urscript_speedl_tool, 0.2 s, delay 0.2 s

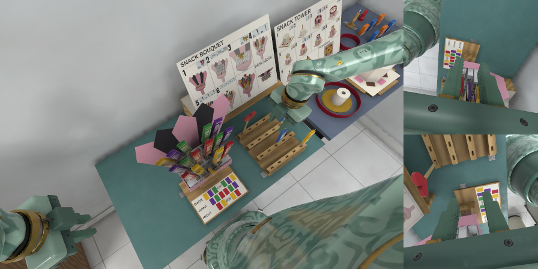R 211 621 331, -9 99 -6, 57 1 -82, 34. L -266 468 18, 14 98 12, -57 -1 82, 22. Base. Camera 905, -5 90 43, 100 5 0

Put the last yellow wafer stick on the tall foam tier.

speedl(in_tool([0.188, 0.093, 0.102, 0.02, 0.12, -0.02]), a=5) # right
rq_move(177) # right
speedl(in_tool([0.000, 0.000, 0.000, 0.00, 0.00, 0.00]), a=5) # left
rq_move(205) # left
set_base([0.000, 0.000, 0.00])
